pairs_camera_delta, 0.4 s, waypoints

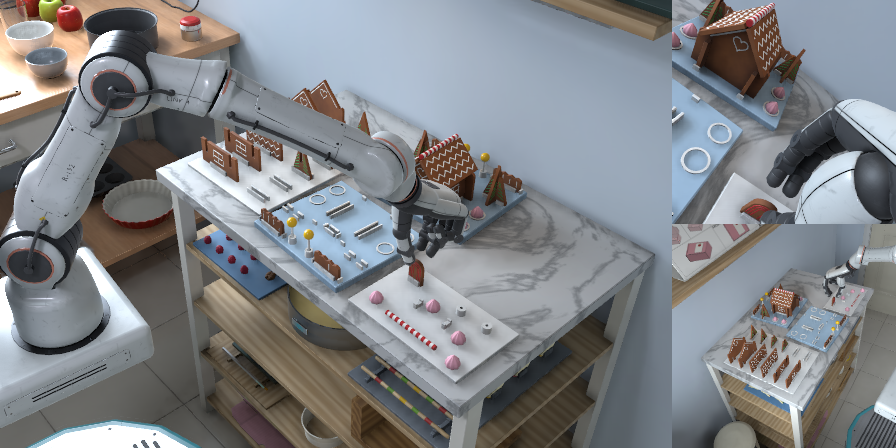R 153 48 1495, -1 79 61, 74 -40 54, 24, tips 21 44 177, 33 89 178, 9 89 178, -14 58 93, -30 56 84. Base. Camera 1031, 1 -79 -61

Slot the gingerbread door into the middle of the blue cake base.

position x=-1 y=+29 z=+22 grip=-6 thumb thumb_x=+0 thumb_y=+3 thumb_z=+0 index index_x=+0 index_y=-3 index_z=+0 middle middle_x=-1 middle_y=-3 middle_z=+0 ring ring_x=+0 ring_y=-1 ring_z=+1 little little_x=+0 little_y=+0 little_z=+1
